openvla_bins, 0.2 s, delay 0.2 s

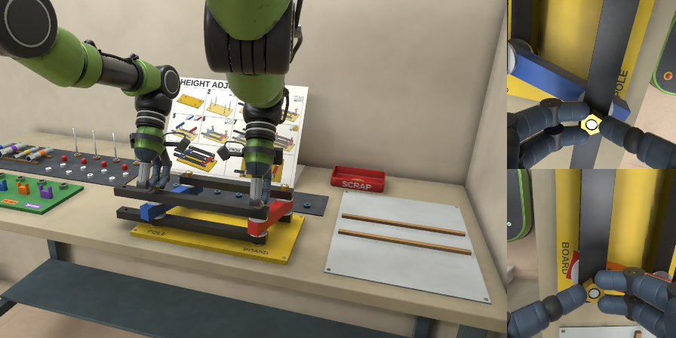R 11 77 873, 0 89 45, 14 -44 89, 7, tips 0 -12 129, 12 11 130, -12 12 130. L -218 47 937, 0 90 44, -18 44 -88, 7, tips 0 15 128, 12 -11 130, -12 -8 131. Base. Camera 496, 2 -93 -38

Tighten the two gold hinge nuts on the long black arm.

128 128 128 127 188 152 0 128 128 128 128 128 128 128 127 128 128 128 128 126 189 154 0 128 128 128 128 128 128 128 128 128 128 128 128
